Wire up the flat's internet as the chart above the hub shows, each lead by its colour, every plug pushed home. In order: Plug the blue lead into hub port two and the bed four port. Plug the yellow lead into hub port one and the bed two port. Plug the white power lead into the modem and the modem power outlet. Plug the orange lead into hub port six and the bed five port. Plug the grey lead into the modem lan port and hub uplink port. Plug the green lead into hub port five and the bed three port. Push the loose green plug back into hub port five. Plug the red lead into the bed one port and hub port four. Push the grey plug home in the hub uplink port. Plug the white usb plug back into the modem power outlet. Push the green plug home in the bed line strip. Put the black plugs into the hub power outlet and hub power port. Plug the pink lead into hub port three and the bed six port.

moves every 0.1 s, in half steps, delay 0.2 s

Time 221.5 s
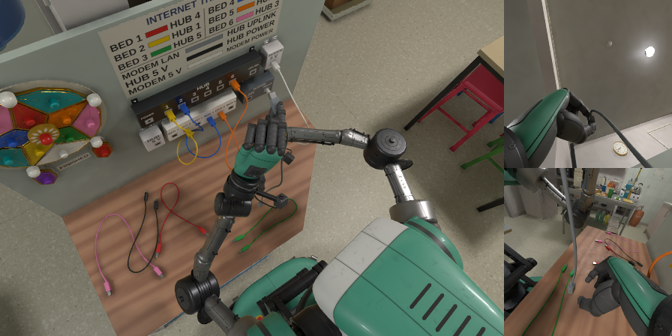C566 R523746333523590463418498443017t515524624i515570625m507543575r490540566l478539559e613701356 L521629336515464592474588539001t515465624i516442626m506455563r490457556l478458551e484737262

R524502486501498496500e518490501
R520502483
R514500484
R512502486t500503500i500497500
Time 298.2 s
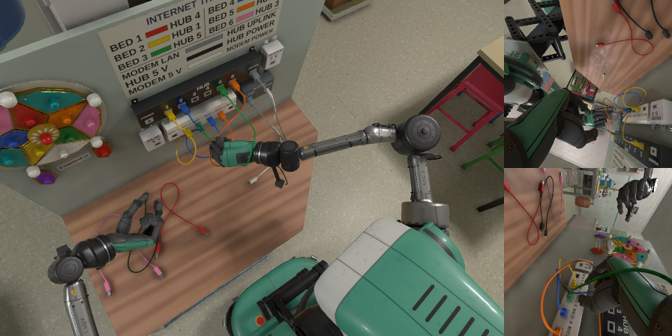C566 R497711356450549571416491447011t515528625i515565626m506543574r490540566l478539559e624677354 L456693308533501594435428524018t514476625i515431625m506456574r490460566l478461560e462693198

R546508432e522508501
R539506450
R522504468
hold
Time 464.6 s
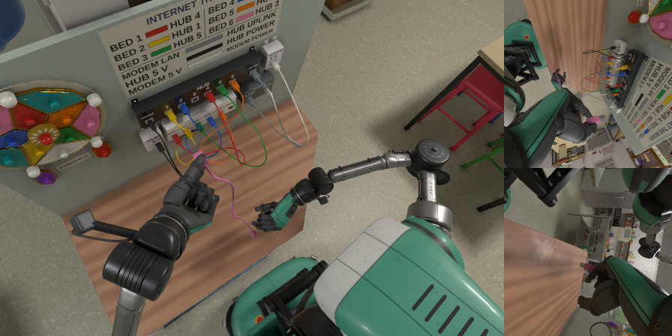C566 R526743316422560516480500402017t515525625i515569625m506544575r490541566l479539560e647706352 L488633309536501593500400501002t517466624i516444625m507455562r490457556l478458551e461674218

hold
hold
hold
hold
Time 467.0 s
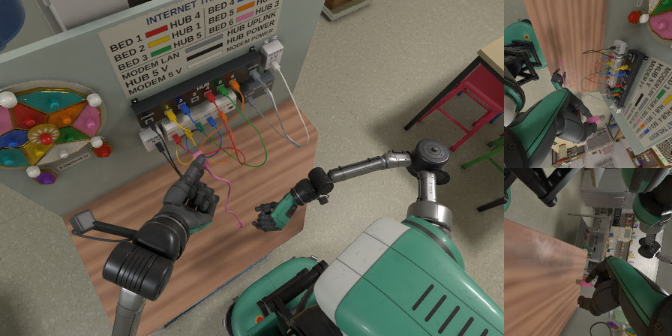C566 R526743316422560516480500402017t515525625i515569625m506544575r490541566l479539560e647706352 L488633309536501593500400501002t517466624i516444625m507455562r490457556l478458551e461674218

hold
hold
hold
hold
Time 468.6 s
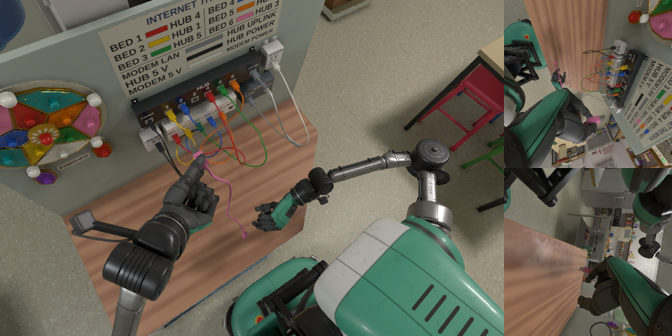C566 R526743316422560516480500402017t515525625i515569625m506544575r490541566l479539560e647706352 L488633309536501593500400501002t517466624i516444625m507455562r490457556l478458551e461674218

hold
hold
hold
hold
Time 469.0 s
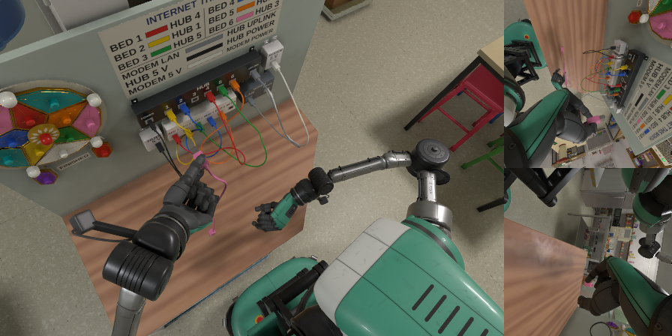C566 R526743316422560516480500402017t515525625i515569625m506544575r490541566l479539560e647706352 L488633309536501593500400501002t517466624i516444625m507455562r490457556l478458551e461674218

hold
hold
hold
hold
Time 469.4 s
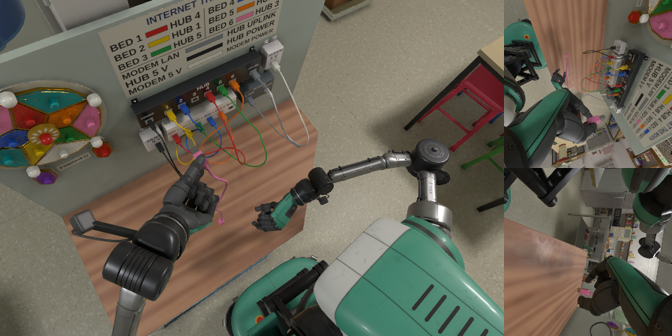C566 R526743316422560516480500402017t515525625i515569625m506544575r490541566l479539560e647706352 L488633309536501593500400501002t517466624i516444625m507455562r490457556l478458551e461674218

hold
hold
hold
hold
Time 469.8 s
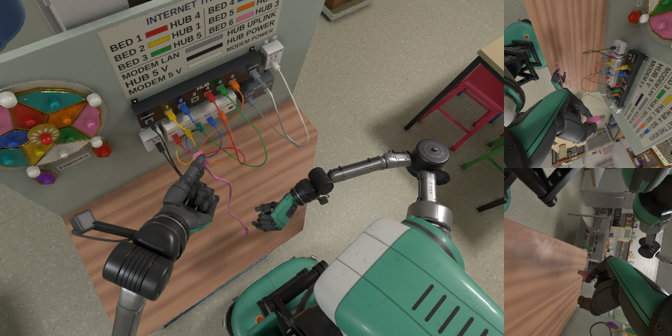C566 R526743316422560516480500402017t515525625i515569625m506544575r490541566l479539560e647706352 L488633309536501593500400501002t517466624i516444625m507455562r490457556l478458551e461674218

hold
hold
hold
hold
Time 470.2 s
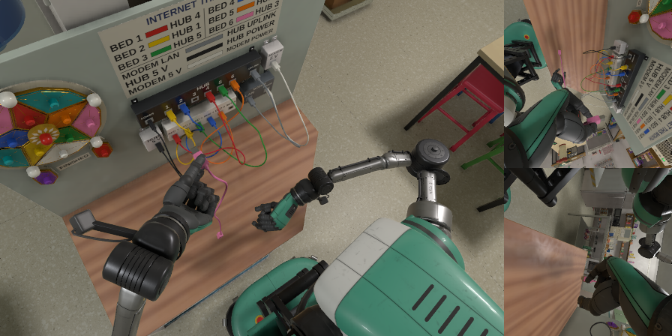C566 R526743316422560516480500402017t515525625i515569625m506544575r490541566l479539560e647706352 L488633309536501593500400501002t517466624i516444625m507455562r490457556l478458551e461674218

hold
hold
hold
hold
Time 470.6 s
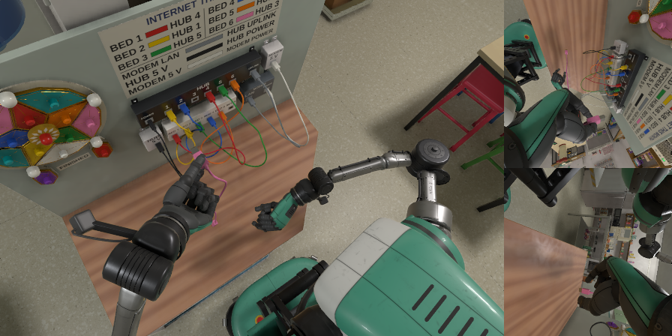C566 R526743316422560516480500402017t515525625i515569625m506544575r490541566l479539560e647706352 L488633309536501593500400501002t517466624i516444625m507455562r490457556l478458551e461674218

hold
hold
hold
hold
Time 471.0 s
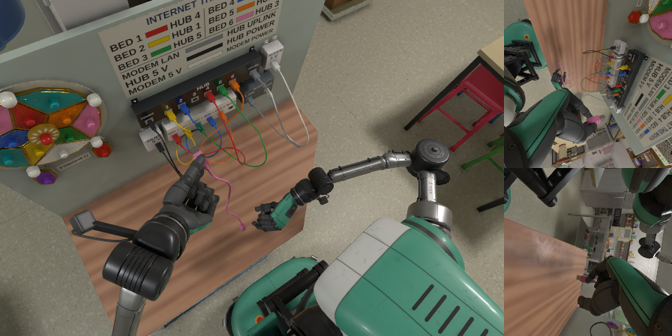C566 R526743316422560516480500402017t515525625i515569625m506544575r490541566l479539560e647706352 L488633309536501593500400501002t517466624i516444625m507455562r490457556l478458551e461674218

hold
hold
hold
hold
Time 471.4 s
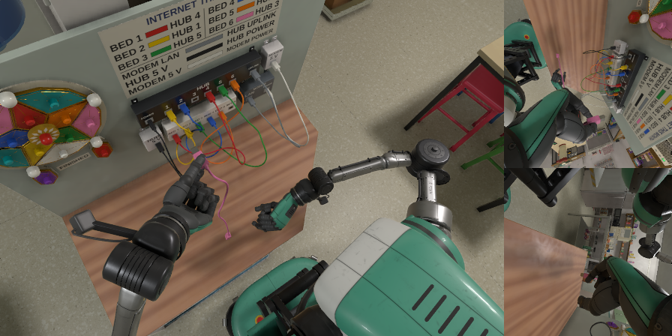C566 R526743316422560516480500402017t515525625i515569625m506544575r490541566l478539560e647706352 L488633309536501593500400501002t517466624i516444625m507455562r490457556l478458551e461674218

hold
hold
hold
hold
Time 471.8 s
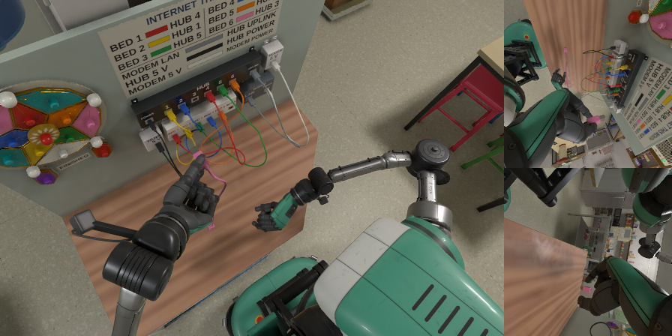C566 R526743316422560516480500402017t515525625i515569625m506544575r490541566l479539560e647706352 L488633309536501593500400501002t517466624i516444625m507455562r490457556l478458551e461674218

Lt502488496
hold
hold
hold
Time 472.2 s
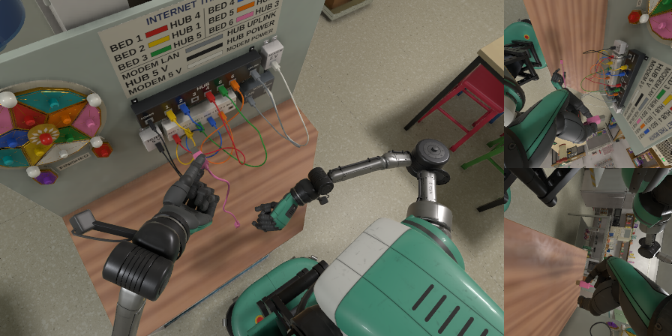C566 R526743316422560516480500402017t515525625i515569625m506544575r490541566l479539560e647706352 L488633309536501593500400501002t518466624i516444625m507455562r490457556l478458551e461674218

hold
hold
hold
hold
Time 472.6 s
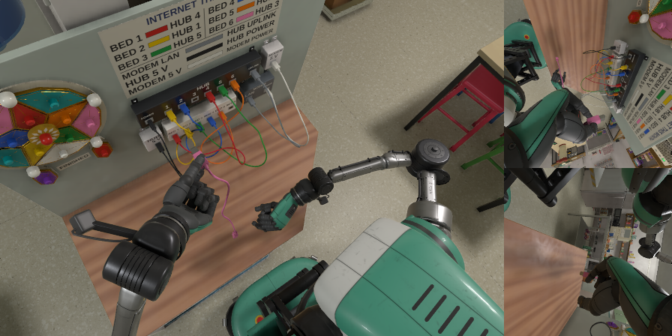C566 R526743316422560516480500402017t515525625i515569625m506544575r490541566l479539560e647706352 L488633309536501593500400501002t518466624i516444625m507455562r490457556l478458551e461674218

hold
hold
hold
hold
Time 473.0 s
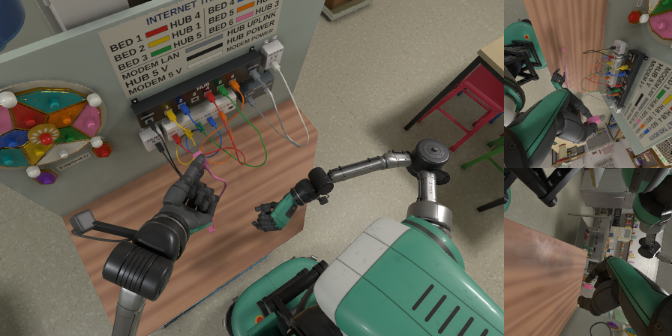C566 R526743316422560516480500402017t515525625i515569625m506544575r490541566l479539560e647706352 L488633309536501593500400501002t518466624i516444625m507455562r490457556l478458551e461674218

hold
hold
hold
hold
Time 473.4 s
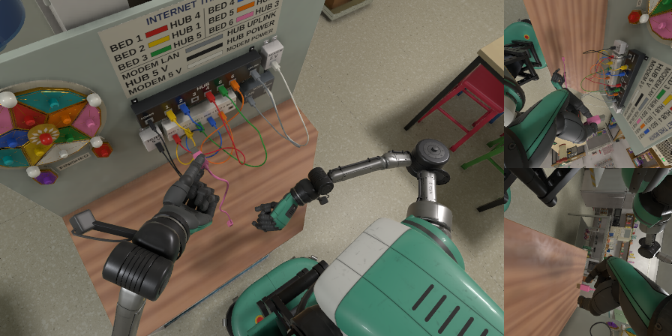C566 R526743316422560516480500402017t515525625i515569625m506544575r490541566l478539560e647706352 L488633309536501593500400501002t518466624i516444625m507455562r490457556l478458551e461674218

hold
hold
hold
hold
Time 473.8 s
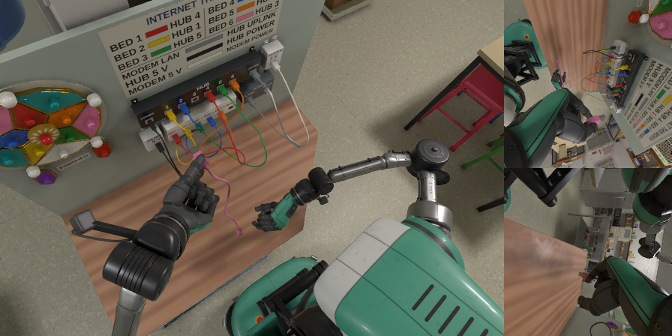C566 R526743316422560516480500402017t515525625i515569625m506544575r490541566l479539560e647706352 L488633309536501593500400501002t518466624i516444625m507455562r490457556l478458551e461674218

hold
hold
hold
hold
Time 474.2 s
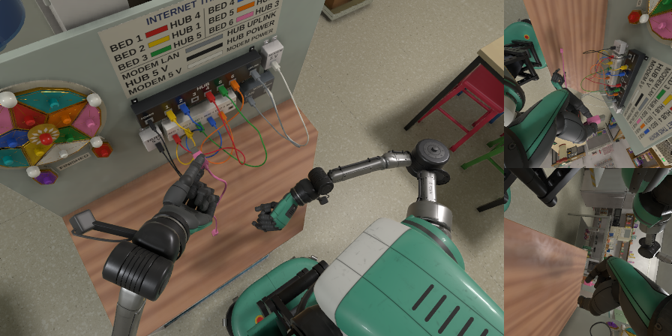C566 R526743316422560516480500402017t515525625i515569625m506544575r490541566l479539560e647706352 L488633309536501593500400501002t518466624i516444625m507455562r490457556l478458551e461674218

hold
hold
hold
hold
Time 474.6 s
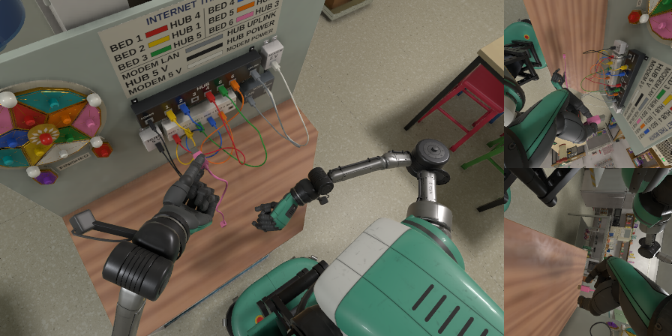C566 R526743316422560516480500402017t515525625i515569625m506544575r490541566l479539560e647706352 L488633309536501593500400501002t518466624i516444625m507455562r490457556l478458551e461674218

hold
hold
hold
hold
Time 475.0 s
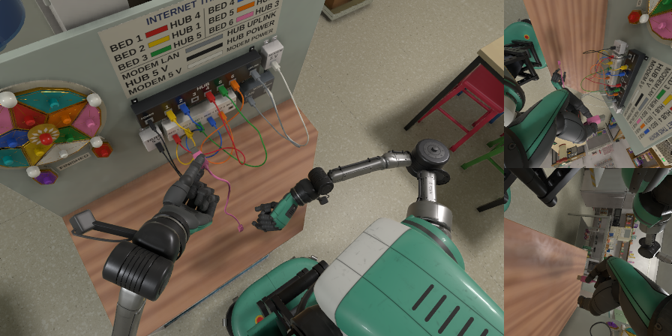C566 R526743316422560516480500402017t515525625i515569625m506544575r490541566l478539560e647706352 L488633309536501593500400501002t518466624i516444625m507455562r490457556l478458551e461674218

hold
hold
Lt500488497i502514495
hold
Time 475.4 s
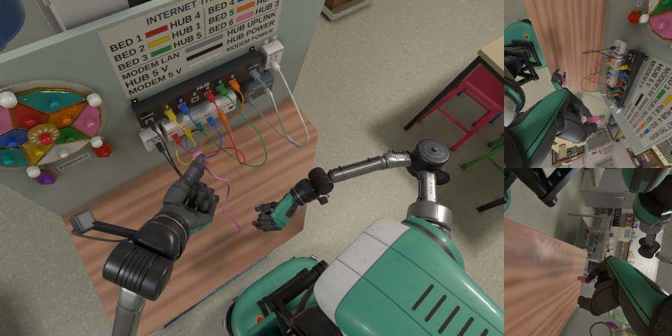C566 R526743316422560516480500402017t515525625i515569625m506544575r490541566l479539560e647706352 L488633309536501593500400501002t518466624i516444625m507455562r490457556l478458551e461674218

hold
hold
hold
hold
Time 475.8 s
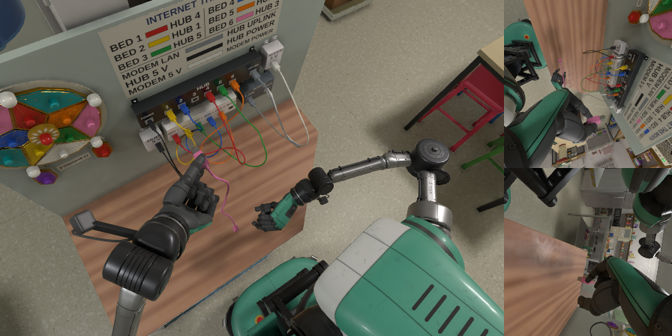C566 R526743316422560516480500402017t515525625i515569625m506544575r490541566l479539560e647706352 L488633309536501593500400501002t517466625i516444625m507455562r490457556l478458551e461674218

hold
hold
hold
hold
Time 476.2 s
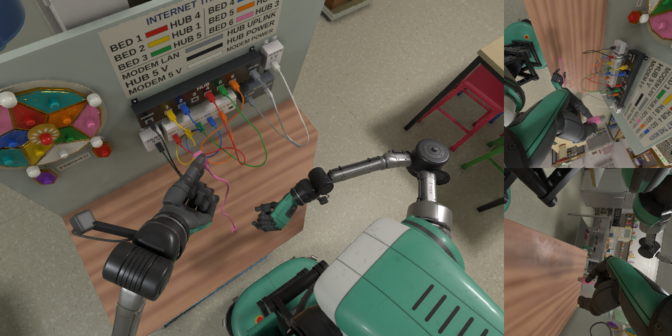C566 R526743316422560516480500402017t515525625i515569625m506544575r490541566l479539560e647706352 L488633309536501593500400501002t517466625i516444625m507455562r490457556l478458551e461674218

hold
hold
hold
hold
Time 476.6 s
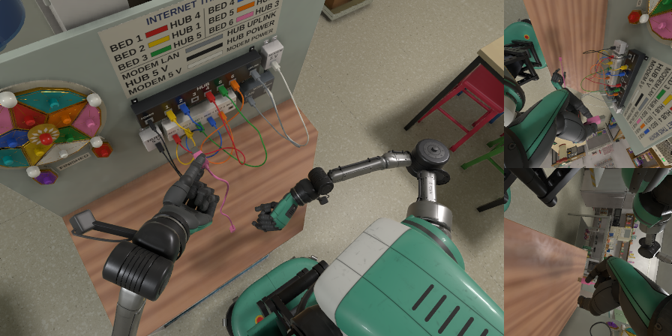C566 R526743316422560516480500402017t515525625i515569625m506544575r490541566l479539560e647706352 L488633309536501593500400501002t517466625i516444625m507455562r490457556l478458551e461674218

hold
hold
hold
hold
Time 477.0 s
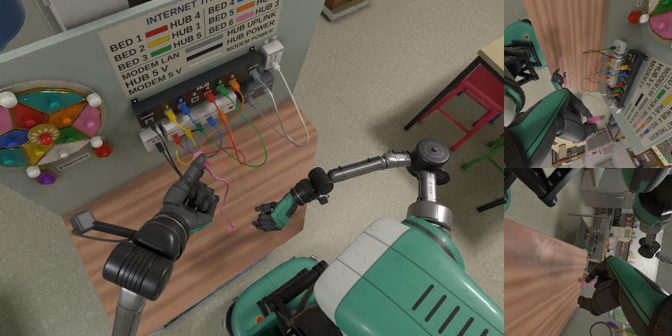C566 R526743316422560516480500402017t515525625i515569625m506544575r490541566l479539560e647706352 L488633309536501593500400501002t517466625i516444625m507455562r490457556l478458551e461674218

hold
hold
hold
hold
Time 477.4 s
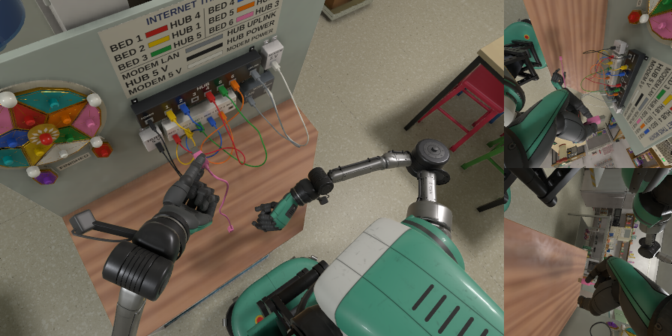C566 R526743316422560516480500402017t515525625i515569625m506544575r490541566l479539560e647706352 L488633309536501593500400501002t517466625i516444625m507455562r490457556l478458551e461674218

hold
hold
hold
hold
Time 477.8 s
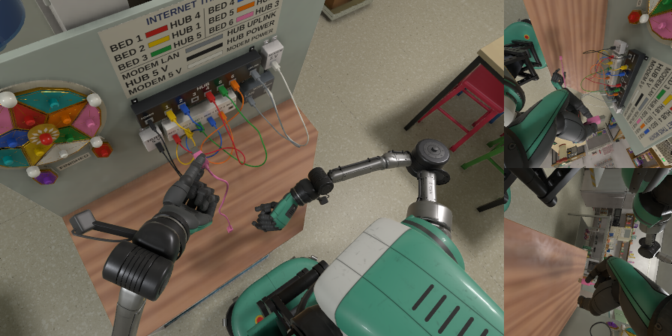C566 R526743316422560516480500402017t515525625i515569625m506544575r490541566l479539560e647706352 L488633309536501593500400501002t517466625i516444625m507455562r490457556l478458551e461674218

Lt501487496i502513495
hold
hold
L500500500500504500500
L500500502500508500500
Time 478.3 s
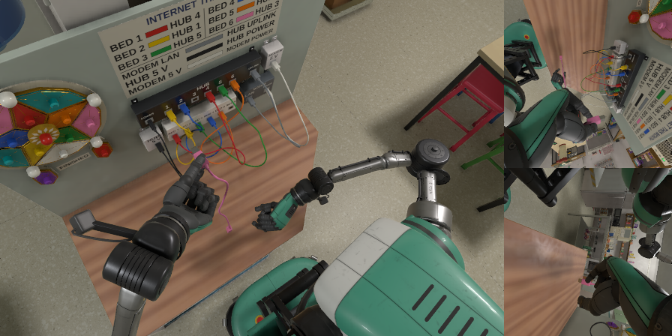C566 R526743316422560516480500402017t515525625i515569625m506544575r490541566l479539560e647706352 L488633309536501593500400501002t517466625i516444625m507455562r490457556l478458551e461674218

L501500504500512500500
L501498506502516500500
L501498508502522500500
L503498510500528500500
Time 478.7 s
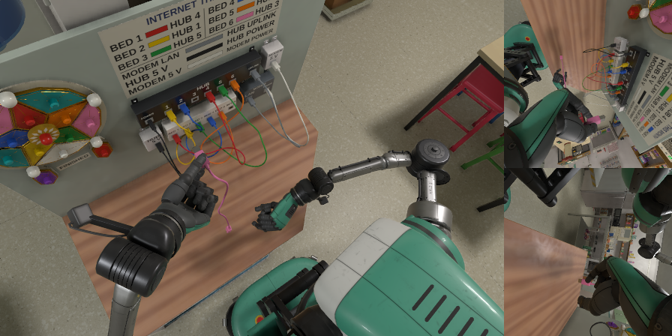C566 R526743316422560516480500402017t515525625i515569625m506544575r490541566l479539560e647706352 L488633310544500590500400500002t517466625i516444625m507455562r490457556l478458551e461675219

L504500512500534500500
L504500512500536500500
L506500511500538500500
L508498511500536500500
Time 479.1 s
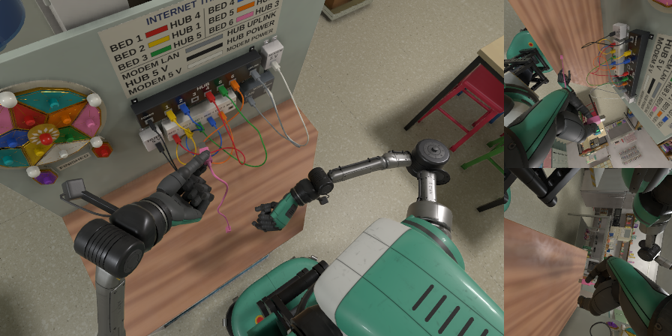C566 R526743316422560516480500402017t515525625i515569625m506544575r490541566l479539560e647706352 L489634311563500578500400500002t517466625i516444625m507455562r490457556l478458551e461675225

L507498509500534500500
L507500507500530500500
L507500505500526500500
L507498503500520500500
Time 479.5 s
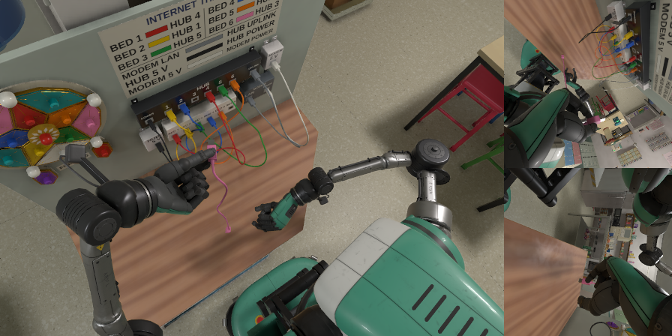C566 R526743316422560516480500402017t515525625i515569625m506544575r490541566l478539560e647706352 L491633313580500560500400500002t517466625i516444625m507455562r490457556l478458551e462674234

L505498503500514500500
L504498501500508500500
L502500500500504500500
hold
